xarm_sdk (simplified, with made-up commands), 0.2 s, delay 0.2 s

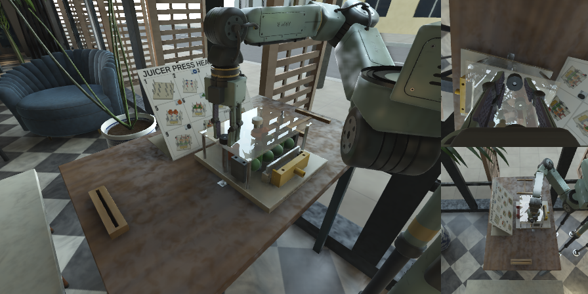R 534 86 143, 0 0 -100, 97 24 0, 39. Base. Camera 171 417 422, 64 -55 -54, -66 -75 -1
arm.set_servo_cartesian([534.5, 85.7, 143.5, 179.9, 0.1, 104.1])
arm.set_gripper_position(274)
base.move(0.0, 0.0, 0.0)

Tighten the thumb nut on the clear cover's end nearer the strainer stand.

arm.set_servo_cartesian([534.4, 86.4, 143.3, 179.9, -0.1, 153.5])
base.move(-0.1, -0.1, 0.0)
